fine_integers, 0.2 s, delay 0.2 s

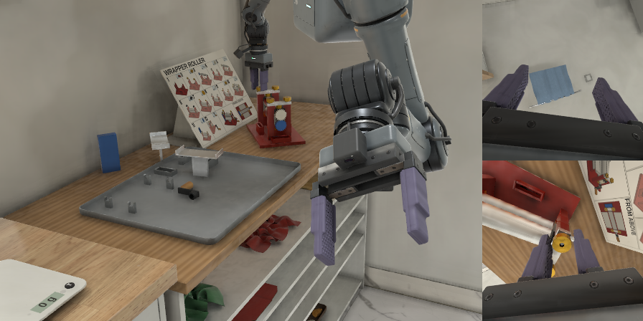R 88 -814 1012, 0 0 -100, 64 -77 0, 33. L 161 702 1208, 19 82 -54, -77 47 44, 94. Base. Camera 331 1212 1499, -8 -93 -35, -99 10 -4
8785,-81440,101184,-29508,-10697,-85,3308,16121,70248,120801,-9063,21683,10429,9400,0,0,0

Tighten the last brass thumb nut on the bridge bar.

8776,-81422,101184,-29517,-10668,-86,8,16115,70251,120799,-9064,21681,10428,9400,5,1,-2
